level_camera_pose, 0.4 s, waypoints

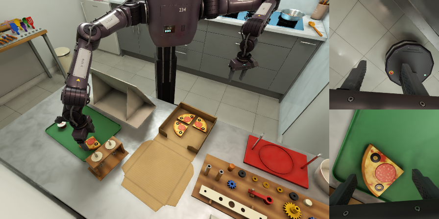R -362 711 460, 0 100 0, -2 0 100, 94. L 410 598 802, 0 100 0, -98 0 -20, 60. Base. Camera 750, 0 73 68, 100 0 0
R410678365500600500498500600094 L603649450500600500402500480060 B500500500

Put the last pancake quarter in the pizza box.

R410683365500600500498500600087 L603650450
